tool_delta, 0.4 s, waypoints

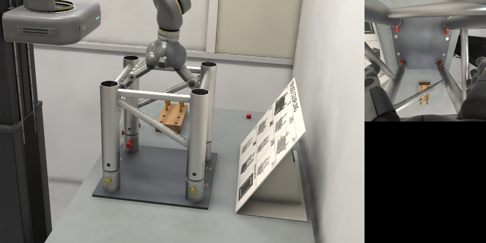R -38 522 1332, -7 100 3, -99 -8 15, 152, tips 0 -116 158, 30 119 160, 0 118 160, -30 118 160. Base. Camera 775, 2 41 91, 100 -4 0

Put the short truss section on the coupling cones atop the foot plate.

R500500503500500500500t500491492i500508492m500511491r500512490 B500500500
